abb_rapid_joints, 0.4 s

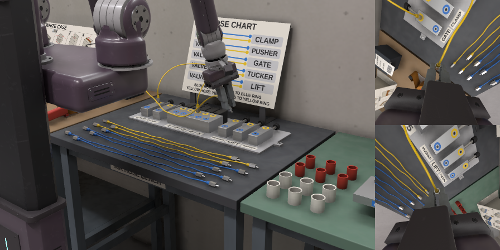R joints -3 27 49 83 -47 14 -18, 470 -203 156, 20 -16 -97, 89 -37 25, 13. L joints 12 32 41 90 -81 2 0, 471 287 152, 27 9 -96, -89 -36 -28, 13. Torso joints 904. Base. Camera -730 -1020 621, 73 59 -34, 63 -78 -2
T_ROB_R: MoveAbsJ [-3.5,27.0,49.2,82.8,-46.9,13.9,-18.3], vmax, fine, tool0;
T_ROB_R: g_MoveTo 13.5;
T_ROB_L: MoveAbsJ [12.4,32.1,40.7,90.4,-81.0,2.0,0.3], vmax, fine, tool0;
T_ROB_L: g_MoveTo 13.5;
Set_torso [904.5];
Set_base [0.0,0.0,0.0];

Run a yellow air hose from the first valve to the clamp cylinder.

T_ROB_R: MoveAbsJ [-5.5,32.7,32.8,97.1,-28.3,0.0,-22.5], vmax, fine, tool0;
T_ROB_R: g_MoveTo 0.0;
T_ROB_L: MoveAbsJ [20.9,40.4,23.6,99.8,-86.7,-13.3,5.1], vmax, fine, tool0;
T_ROB_L: g_MoveTo 0.0;
